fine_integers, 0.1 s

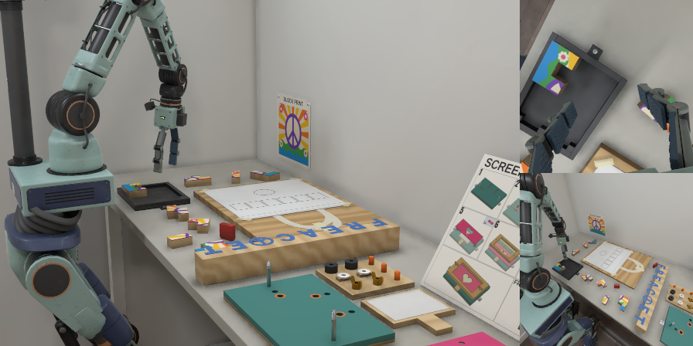R 345 262 87, -10 8 -99, 67 74 -1, 97. Base. Camera -283 -1800 586, 40 88 -24, 91 -42 -1
34514,26205,8732,-10886,-28154,-557,9745,0,0,0

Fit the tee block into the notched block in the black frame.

39549,26850,8632,-16836,-25781,-497,9747,1,-29,0
